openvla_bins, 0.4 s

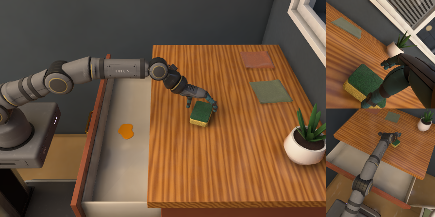R 136 -7 990, 27 65 71, 91 7 -41, 81, tips 13 -10 103, 18 89 104, 3 90 105. Camera 916, 0 -71 -71

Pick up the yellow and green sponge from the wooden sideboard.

129 139 139 128 128 128 255 128 128 128 128 128 128 128 128 128
